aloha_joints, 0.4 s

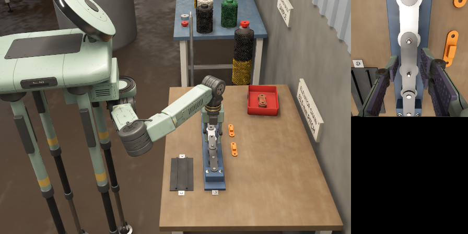R joints 86 104 -74 122 -70 96 -43, 581 -146 71, 0 0 -100, 99 -15 0, 37. Torso joints 607. Base. Camera 336 -1332 1069, 7 80 -59, 99 -12 -5
[1.505, 1.812, -1.296, 2.133, -1.221, 1.668, -0.746, 0.31, 0.607, 0.000, 0.000, 0.000]

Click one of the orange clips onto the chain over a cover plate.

[1.346, 1.832, -1.351, 1.902, -1.251, 1.688, -0.822, 0.31, 0.607, 0.000, 0.000, 0.000]
